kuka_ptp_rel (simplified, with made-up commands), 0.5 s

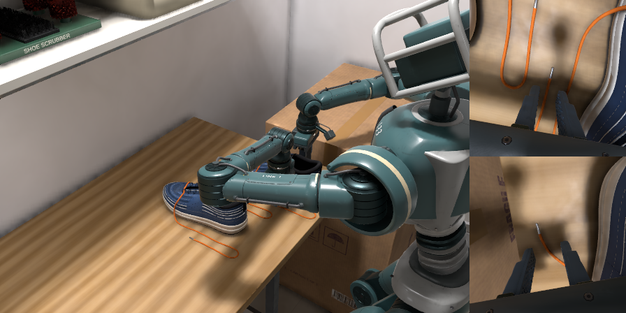R joints 75 35 -87 99 78 -87 49, 451 -127 30, -1 -1 -100, -28 96 -1, 36. L joints 82 31 -98 110 79 -81 -87, 391 83 28, 0 1 -100, 21 -98 -1, 24. Torso joints 372. Base. Camera -278 889 919, 59 -56 -57, -70 -71 -3

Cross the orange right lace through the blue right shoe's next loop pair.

R: PTP_REL {A1 -0.42, A2 0.30, A3 -0.58, A4 0.07, A5 -0.52, A6 0.75, A7 -6.27}
R: GRIP(12.3)
L: PTP_REL {A1 -0.68, A2 0.00, A3 -0.41, A4 -0.42, A5 -0.77, A6 0.56, A7 0.02}
L: GRIP(11.1)
